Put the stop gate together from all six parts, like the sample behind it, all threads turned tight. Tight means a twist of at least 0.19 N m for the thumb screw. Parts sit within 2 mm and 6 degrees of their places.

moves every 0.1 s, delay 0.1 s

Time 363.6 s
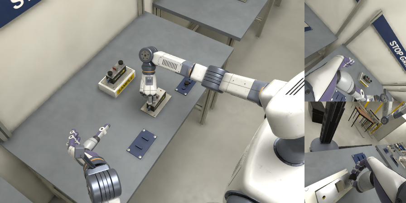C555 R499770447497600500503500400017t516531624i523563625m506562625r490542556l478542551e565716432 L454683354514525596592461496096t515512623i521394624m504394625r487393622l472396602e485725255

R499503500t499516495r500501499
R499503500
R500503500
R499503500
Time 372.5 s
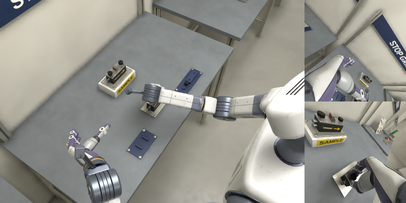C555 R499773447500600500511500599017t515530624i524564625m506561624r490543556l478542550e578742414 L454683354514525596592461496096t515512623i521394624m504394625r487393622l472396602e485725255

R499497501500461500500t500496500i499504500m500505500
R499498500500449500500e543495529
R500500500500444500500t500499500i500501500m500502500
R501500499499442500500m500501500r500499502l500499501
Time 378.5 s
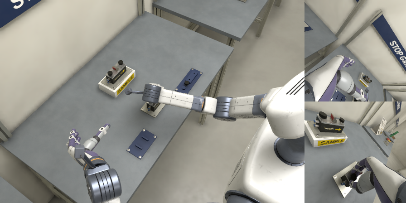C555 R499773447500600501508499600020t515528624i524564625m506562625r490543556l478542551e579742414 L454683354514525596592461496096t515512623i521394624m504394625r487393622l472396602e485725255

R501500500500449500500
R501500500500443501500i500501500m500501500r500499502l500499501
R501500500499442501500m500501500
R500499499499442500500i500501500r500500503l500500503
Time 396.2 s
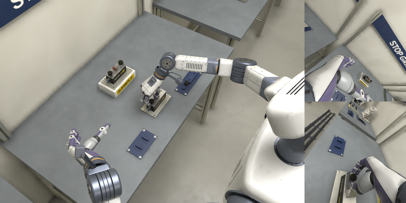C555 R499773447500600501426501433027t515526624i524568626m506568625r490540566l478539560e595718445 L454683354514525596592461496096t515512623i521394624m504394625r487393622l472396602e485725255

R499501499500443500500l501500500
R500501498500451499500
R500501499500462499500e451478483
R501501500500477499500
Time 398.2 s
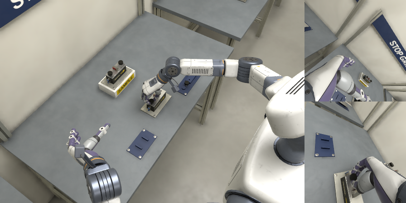C555 R499774447501600500402501482015t511531623i523562625m505561624r490540561l479539555e602718446 L454683355514525596592461496096t515512623i521394624m504394625r487393622l472396602e485725255

R499499498501551501500t508521493i499489496m500493497r500501497l500500498e502540469
R499499498501554500500t508517495i498491497m500495498l500501498
R499499498501556500500t508514496i498492497m500496498r500501498
R499499499501557500500t507513497i498491497r500501498l500501499
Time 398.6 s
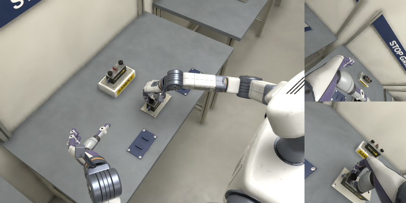C555 R499774447500600499415501553016t513530624i524562625m506561624r490541558l479540552e604733435 L454683355514525596592461496096t515512623i521394624m504394625r487393622l472396602e485725255

R499499499501557500500i498490497l500501499
R498499498500556499500t506519494i498488496m500494498r499501499
R498499498500554499500t506521493i498487496r499502499l500501499e451506470
R498500499501543499500t506522493i498486496m500493498
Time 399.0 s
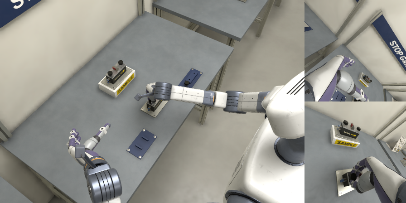C555 R499774447499600499480501598016t514530624i524563625m506561624r490542556l478541551e589742422 L454683354514525596592461496096t515512623i521394624m504394625r487393622l472396602e485725255

R498499499501530499500t506521493m500493497
R499500499500515499500t507519494
R498500500500505499500t507517495i497489496m499494497
Rt507514497i497490497m499495498
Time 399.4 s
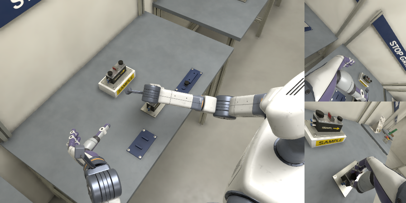C555 R499774447500600500516500599016t513531624i525562626m507561625r490543556l478542551e578742415 L454683354514525596592461496096t515512623i521394624m504394625r487393622l472396602e485725255

Rt507512497i498491497m500496498
R499500499t506510497i498492497m500497498
R499500500499499500500t503505499i499496499m500499499
R498500500500497500500t499500500i499500500m499500500
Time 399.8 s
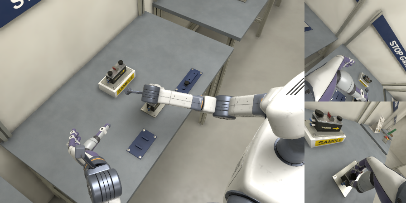C555 R499774447500600500516500599017t514530624i524563626m506561625r490543556l478542551e577741415 L454683354514525596592461496096t515512623i521394624m504394625r487393622l472396602e485725255

R499499500500490500500t499497500i500502500m500503500
R499498500500480500500t500496500i500504500m500505500
R499498501499465500500t501495500i500505499m501507500r500499502l500499501
R499498501499452500500t502497500m501507500r500498506l501498505e541495529
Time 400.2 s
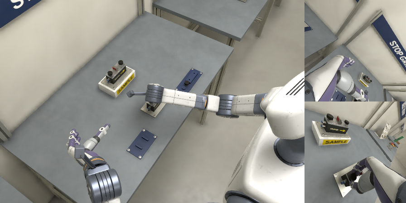C555 R499773447500600501495499600024t513527624i524567626m506565625r490543556l478542551e581742417 L454683354514525596592461496096t515512623i521394624m504394625r487393622l472396602e485725255

R501500500500445500500i500501500r500499504l500499504
R501500500500443500500t501500500m500501500r501497504l501498504
R501500500499441500500i500499500m500499500r500498504l501498503
R500499500499442501500l501499503
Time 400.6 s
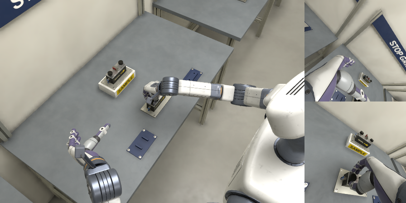C555 R499773447501600501426500568029t515525624i524569626m506570625r490540561l478539556e598738429 L454683354514525596592461496096t515512623i521394624m504394625r487393622l472396602e485725255

R499499500499445501500r500500502
R500500501499449501500r500500502l500500501e504471524
R499500501499451501500r500501502l500500501e494465525
R500500501500452501500l500500501e485466522
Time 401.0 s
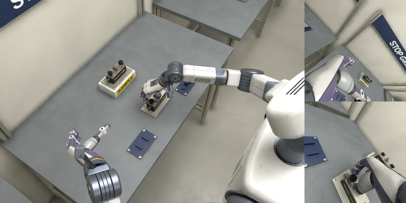C555 R499773446501600500400501496029t515525624i524568625m507569625r490539565l479539558e604728440 L454683354514525596592461496096t515512623i521394624m504394625r487393622l472396602e485725255

R500500502500452500500
R500500502499449500500
R499500500499446500500
R499500499499444500500
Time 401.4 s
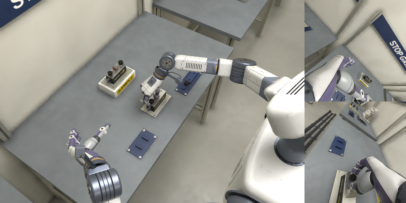C555 R499773447500600501427501432029t515525624i524568625m507569625r490540566l478539559e595718445 L454683354514525596592461496096t515512623i521394624m504394625r487393622l472396602e485725255

R499501499499443500500
R500501499499452499500e441477483
R500501499500463499500
R501501500501479499500
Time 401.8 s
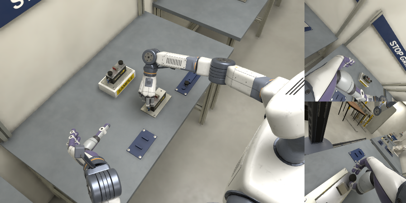C555 R499774447499600500491499400029t515525624i524568625m507569625r490540566l478539559e571712439 L454683354514525596592461496096t515512623i521394624m504394625r487393622l472396602e485725255

R501500500
hold
hold
hold
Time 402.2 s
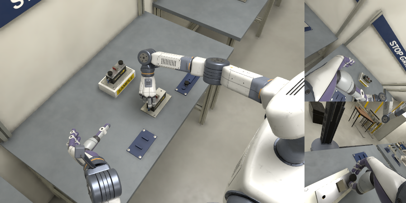C555 R499774447500600500503500400029t515525624i524568625m507569625r490540566l478539559e564709436 L454683354514525596592461496096t515512623i521394624m504394625r487393622l472396602e484725255

R499500500500503500500t500505500i500495500m500496501
R500500500500508500500
R501500500500519500500t500505500i500495500m500495500
R501500500500530500500t501504499i500499499m500498499
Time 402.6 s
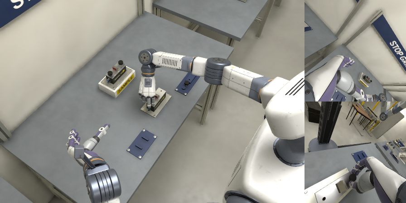C555 R499774447500600500494500400022t514527625i524564625m507565626r490540566l478539559e566709437 L453683354514525596592461496096t515512623i521394624m504394625r487393622l472396602e484725255

R501500500500542500500t502515496i499494498m499494497r500500498l501501499e551514518
R501500500500551500500t504526490i498489496m499490495r500500497l501501497
R501499499500554501500t505534485i497484494m499486493
R500499499500552501500i497483494r500500497l500500498
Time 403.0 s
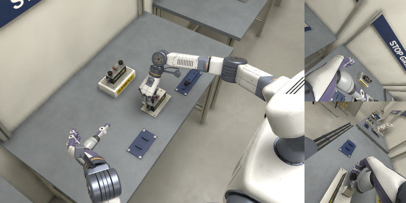C555 R499774447501600501437502422016t513531623i524563625m506562624r490540564l479540557e585715444 L454683355515525596592461496096t515512623i521394624m504394625r487393622l472396602e485725255

R499499498499550502500t507532486i497482494m500485494r500500497l500500498
R499498498499548502500m500486494l500500498e532511499
R499499497500547501500t507530488i498484494m500487495r500500497l501501498e522527486
R499499498500548500500t506526490i498487495m499490495l501501498e511541472
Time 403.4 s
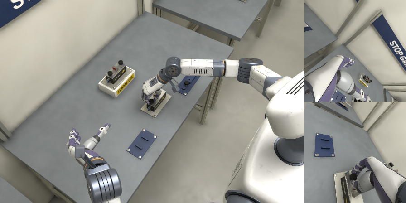C555 R499774447501600500402501482015t512531624i523562625m506562624r490540561l479540555e602718446 L454683355514525596592461496096t515512623i521394624m504394625r487393622l472396602e485725255

R499499498500552500500t506521493i499490497m499492497r500501497l500501498
R499499498501554500500t506517494i498492497m499494497l500500498e490534469
R499499499501555500500t506515496i499492498m500494498r500501498l500501498
R499499499501556500500t506514496
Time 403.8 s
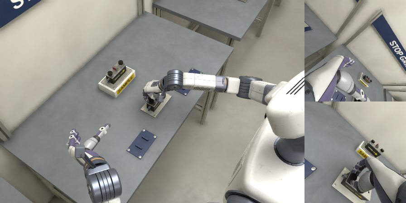C555 R499774447500600499415501553016t512531624i524563625m506562624r490541558l479541552e604733435 L454683354514525596592461496096t515512623i521394624m504394625r487393622l472396602e485725255

R498499499501557500500t506516495i498491497m500493497r500501499l500501499
R498500499501557499500t505517495e452512467
R499500499500554499500r499501499
R499499499500544499500t505519494i499490497r499501499
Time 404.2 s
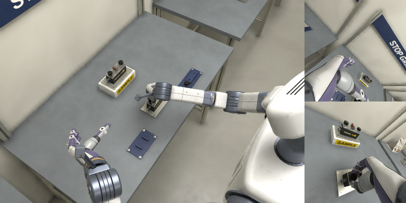C555 R499774447499600500480500598017t513530624i523562625m506561624r490542556l478542551e589742421 L454683354514525596592461496096t515512623i521394624m504394625r487393622l472396602e485725255

R499499499501530499500t505521493i499489496m500493497
R499500499501515499500r500501500
R500500500500506499500t507519494
Rt507518494i498490497
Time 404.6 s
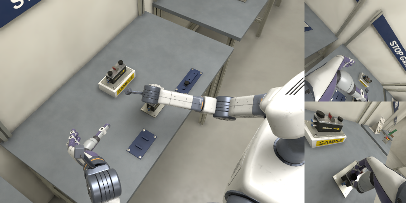C555 R499774447500600501516499599016t512531624i524562625m507562625r490543556l478542551e577742414 L454683354514525596592461496096t515512623i521394624m504394625r487393622l472396602e485725255

hold
hold
Rt507517495i498491497m499493497
R499500500499500500500t505511497i498494498m499495498
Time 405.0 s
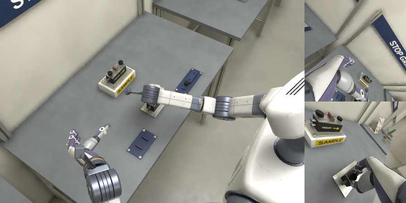C555 R499774447500600501516499599016t512531624i524562625m507562625r490543556l478542551e577742414 L454683354514525596592461496096t515512623i521394624m504394625r487393622l472396602e485725255

R499500500499499501500t501503500i500498500m500499500
R500499500499494501500t500499500i500501500m500502500
R500498500499485500500t500497500i500503500m500504500
R499498501499473500500t500496499i500504499m500505499e524500517
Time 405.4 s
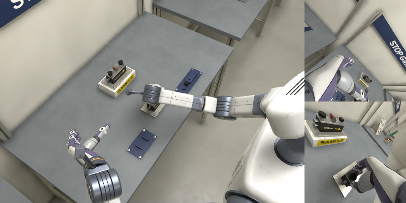C555 R499774447500600500510500600019t512529624i525564626m507563625r490543556l478542551e578742414 L454683354514525596592461496096t515512623i521394624m504394625r487393622l472396602e485725255

R499498501499459500500
R501500500500448500500t500498500i500502500
R501500500500443501500t501499500r500499502l500499502e547487533
R501500500499442501500t502499501m500501501r500497504l500499503
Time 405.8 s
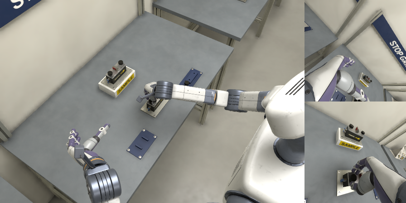C555 R499773447501600501450500587027t512526624i524568625m507567624r490543556l478542551e591741423 L454683354514525596592461496096t515512623i521394624m504394625r487393622l472396602e485725255

R500499500499442500500r500498506l501498506
R500500500499444501500t502500501r500499503l500499504
R500500501499447501500r500500502l500500503
R500499500499450501500t501500500r500500502l500500502e500470524
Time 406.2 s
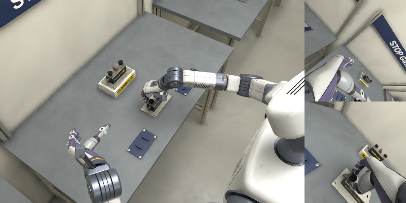C555 R499773447501600501403501523028t514525625i524568625m507568625r490540562l478540556e604732436 L454683354514525596592461496096t515512623i521394624m504394625r487393622l472396602e485725255

R500499500499452501500e490465525
R500500502499452501500r500500502e480471518
R500500502499452500500r500500502l500500501
R499500500499448500500r500500502
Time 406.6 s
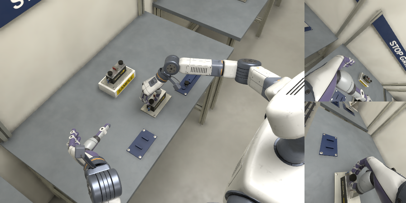C555 R499773447500600501411501455028t515525624i524568625m507568625r490540564l478540558e600719445 L454683354514525596592461496096t515512623i521394624m504394625r487393622l472396602e485725255

R499500499499445500500r500500502
R499500499499443500500
R500501499500447500500l501499501
R500502499500458499500e447478482
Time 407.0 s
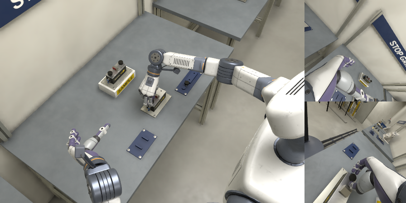C555 R499773447499600500469500405028t515525624i524568625m507568625r490540566l478540559e580715442 L454683354514525596592461496096t515512623i521394624m504394625r487393622l472396602e484725255

R501502499500472499500
R501500501500486499500
R501500500500495499500
hold
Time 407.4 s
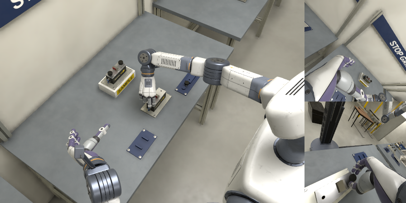C555 R499774447500600500503500400028t515525624i524568625m507568625r490540566l479539560e564709436 L454683354514525596592461496096t515512623i521394624m504394625r487393622l472396602e485725255

hold
R500500500501504500500t500504500i499497500m500497500
R500500500500509500500t500506500i499495500m500495500
R501500501500519500500
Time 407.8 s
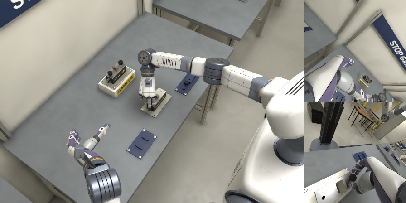C555 R499774447500600500500500400025t515526625i524566625m507567625r490540566l479539560e565709437 L454683354514525596592461496096t515512623i521394624m504394625r487393622l472396602e485725255

R500500501500530500500t501502499i501500500m499500500
R501501500500543500500t502511497i500497499m499497499r500500499l500500499e553516519
R501500500500553500500t503524492i498490497m499491496r500500497l500500497
R501499499500555501500t505534485i497484494m499485493l501500497
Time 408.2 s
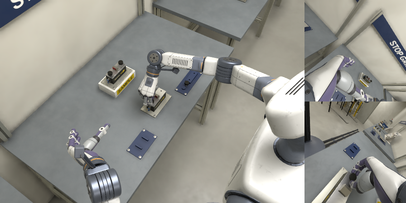C555 R499774447501600501452501412018t513530624i524564625m506563625r490540566l479539559e579714442 L454683354514525596592461496096t515512623i521394624m504394625r487393622l472396602e485725255

R500498498500552501500i497483494r500500497
R500498497499550501500t507532486i498482493m500487494r500500497l501501497
R499498497499547502500e531516494
R498498496500546502500t508528488i498483494m500489495r500500497l500500498e521533480
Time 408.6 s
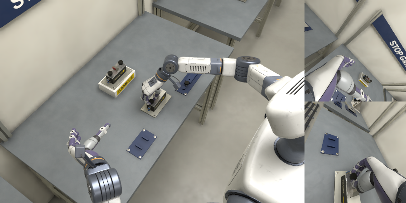C555 R499774448501600500405501468014t511533623i524563625m505561624r490540562l479540555e599717447 L454683355514525596592461496096t515512623i521394624m504394625r487393622l472396602e484725255

R499498497500548501500t508525490i497486495m500490496r500500497l500500498e511542471
R499498497500550501500t508522492i497489497m500492497l500500498
R498499498501553500500t508519494i498490497m500493497r500501497l500501498
R498499498501557500500t508517495i498490497m500494498
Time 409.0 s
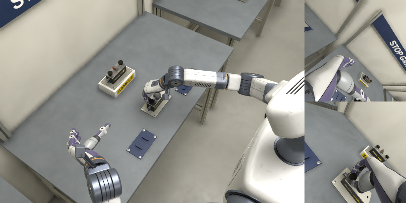C555 R499774447500600499406501535015t512532623i524563625m506561624r490540559l479540553e605731437 L454683355514525596592461496096t515512623i521394624m504394625r487393622l472396602e485725255

R498499498501554500500t507515495i498491497m500495498l500501499
R498499498501547500500t507514496i498492497m500496498r499501499l500501499
R498499499501537500500t507514496
R498499499501528500500t507516495i499490497m500495498r500502499
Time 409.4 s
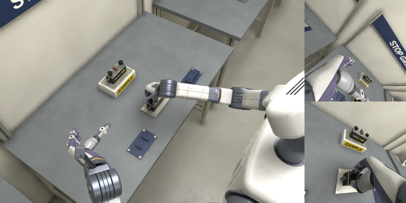C555 R499774447500600500453500588016t513531624i524563625m506561624r490541557l478541551e595740426 L454683354514525596592461496096t515512623i521394624m504394625r487393622l472396602e484725255

R498498499500518500500t507520493i498489496m500493497
Rt507523492i498488496m500492497
Ri498487496
Rt507524491i498486495m499491496
